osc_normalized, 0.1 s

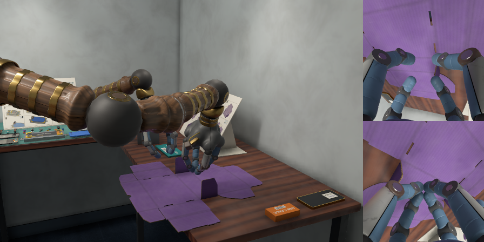R 786 -218 101, -2 30 -95, 23 93 29, 6, tips 0 -13 180, 13 0 179, 0 13 180, -13 0 179. L 741 -36 107, 17 -31 -94, -49 80 -35, 50, tips 0 34 178, 34 0 179, 0 -35 179, -34 0 179. Base. Camera 259 -1126 538, 44 86 -25, 89 -45 1

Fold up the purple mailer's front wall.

[-0.045, 0.021, -0.015, -0.028, 0.062, -0.090, 0.96, 0.000, 0.000, 0.000, 0.000, 0.000, 0.000, 0.000, 0.000, 0.000, 0.000, 0.000, 0.000, -0.065, 0.014, -0.005, 0.002, -0.010, 0.093, 0.49, 0.000, 0.000, 0.000, 0.000, 0.000, 0.000, 0.000, 0.000, 0.000, 0.000, 0.000, 0.000, 0.000, 0.000, 0.000]
